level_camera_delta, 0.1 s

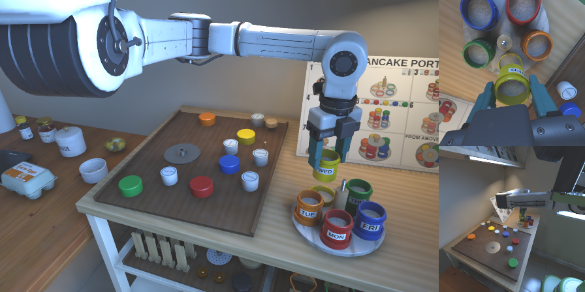R 219 399 557, 0 100 0, -95 0 -31, 56. Base. Camera 531, -3 54 84, 100 5 0

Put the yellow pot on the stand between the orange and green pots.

R503501500499502500494 B500500500
